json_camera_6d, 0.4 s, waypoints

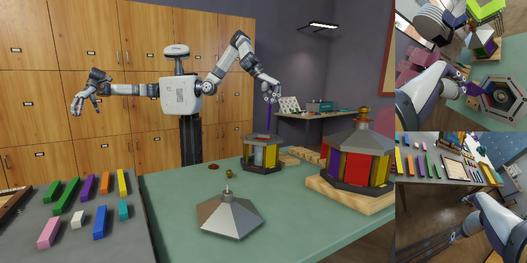R -572 -100 972, 4 98 21, -35 21 -91, 96, tips 15 -12 123, 21 106 124, 4 106 125, -13 107 122, -28 104 102. L 346 -141 878, 7 98 20, -87 -4 48, 0, tips 15 -37 124, 24 -51 126, 7 -52 125, -10 -43 56, -22 -42 51. Base. Camera 368, -4 -98 -21
{"right": {"position": [-0.572, -0.100, 0.972], "rotation": [0.934, 0.042, -0.354, -0.355, 0.208, -0.912], "gripper": 0.096, "thumb": [0.015, -0.012, 0.123], "index": [0.021, 0.106, 0.124], "middle": [0.004, 0.106, 0.125], "ring": [-0.013, 0.107, 0.122], "little": [-0.028, 0.104, 0.102]}, "left": {"position": [0.346, -0.141, 0.878], "rotation": [-0.480, 0.210, -0.852, -0.875, -0.043, 0.482], "gripper": 0.000, "thumb": [0.015, -0.037, 0.124], "index": [0.024, -0.051, 0.126], "middle": [0.007, -0.052, 0.125], "ring": [-0.010, -0.043, 0.056], "little": [-0.022, -0.042, 0.051]}, "base": [0.000, 0.000, 0.000]}

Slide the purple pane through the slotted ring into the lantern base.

{"right": {"position": [-0.572, -0.099, 0.972], "rotation": [0.934, 0.041, -0.354, -0.354, 0.208, -0.912], "gripper": 0.096, "thumb": [0.015, -0.012, 0.123], "index": [0.021, 0.106, 0.124], "middle": [0.004, 0.106, 0.125], "ring": [-0.013, 0.107, 0.122], "little": [-0.028, 0.104, 0.102]}, "left": {"position": [0.229, -0.130, 0.854], "rotation": [-0.094, 0.217, -0.972, -0.993, 0.049, 0.107], "gripper": 0.000, "thumb": [0.016, -0.052, 0.119], "index": [0.022, -0.043, 0.123], "middle": [0.006, -0.046, 0.122], "ring": [-0.011, -0.043, 0.056], "little": [-0.021, -0.041, 0.051]}, "base": [0.000, 0.000, 0.000]}
